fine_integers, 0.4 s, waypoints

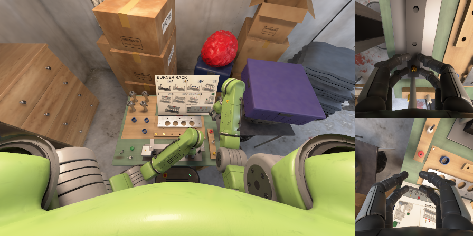R 455 -247 154, 0 0 -100, -35 94 0, 22, tips 19 -19 146, 18 19 147, -18 19 147, -18 -19 146. L 262 -70 57, 1 0 -100, 100 0 1, 10, tips 18 13 145, 18 -13 145, -18 -18 146, -18 18 146. Base. Head 0 62. Camera 96 -1 806, 47 0 -88, 0 -100 0
45475,-24697,15429,5508,-30891,-14,2159,1872,-1880,14617,1842,1879,14674,-1842,1926,14670,-1842,-1925,14631,26192,-7004,5654,22123,22226,30,1037,1842,1291,14520,1842,-1346,14541,-1842,-1759,14589,-1842,1806,14565,0,0,0,-17,10826

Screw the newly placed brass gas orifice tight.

45451,-24697,15365,5509,-30891,-14,2111,1873,-1801,14593,1842,1912,14684,-1842,1979,14638,-1842,-1909,14632,24871,-7591,5587,10957,29432,9,2052,1842,1773,14615,1842,-1804,14640,-1842,-1776,14691,-1842,1944,14666,18,-30,-2,-24,10825
